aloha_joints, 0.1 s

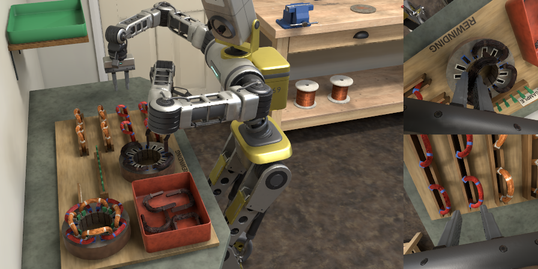R joints 108 64 -102 111 -81 91 -44, 404 -284 172, 0 0 -100, 100 2 0, 32. L joints 97 18 -89 123 92 -97 60, 308 37 155, 12 12 -99, 69 71 17, 11. Torso joints 396. Base. Camera 509 1409 1028, -20 -81 -54, -97 25 -1
[1.688, 0.319, -1.558, 2.146, 1.606, -1.697, 1.052, 0.10, 1.885, 1.111, -1.779, 1.944, -1.417, 1.592, -0.773, 0.29, 0.396, 0.000, 0.000, 0.000]

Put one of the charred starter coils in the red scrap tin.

[1.686, 0.535, -1.549, 2.276, 1.604, -1.709, 0.966, 0.00, 1.886, 1.112, -1.779, 1.944, -1.417, 1.592, -0.773, 0.29, 0.396, 0.000, 0.000, 0.000]
